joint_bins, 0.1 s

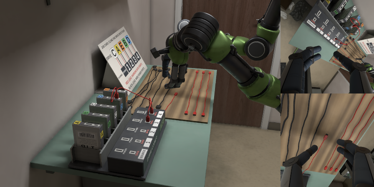R joints 18 7 95 25 -79 134, 529 -332 119, -10 -4 -99, -87 -48 11, 50, tips 0 -34 145, 12 33 147, -12 33 147. L joints 22 -1 133 59 -98 130, 467 221 323, 27 -27 -92, 52 -77 38, 32, tips 0 25 146, 12 -24 147, -12 -24 147. Torso joints 785. Base. Camera 309 1094 690, 25 -87 -43, -96 -27 -2

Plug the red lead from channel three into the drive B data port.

132 127 127 129 132 125 99 128 128 128 128 128 128 128 128 128 128 128 128 128 128 128 65 128 128 128 128 128 128 128 128 128 128 128 128 128
